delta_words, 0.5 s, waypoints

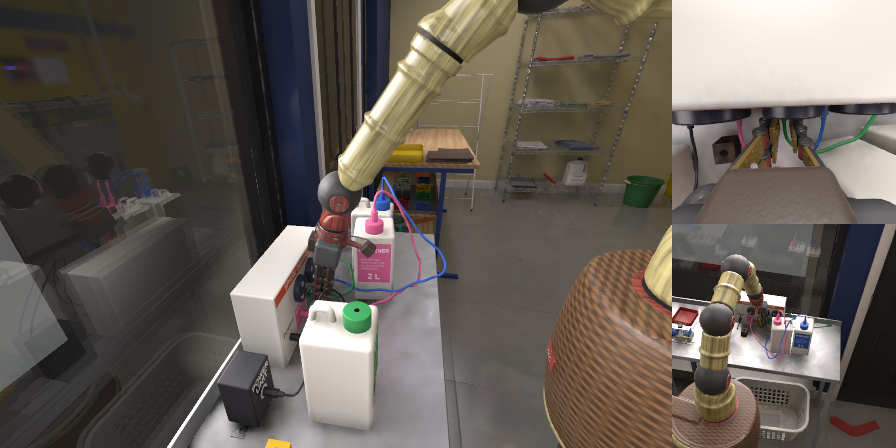R -54 473 609, -19 96 19, 22 -15 96, 14. Camera 539, -2 44 90, 100 5 0

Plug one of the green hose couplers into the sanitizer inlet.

R left 6 up 3 away 1 tipleft 1 close 14
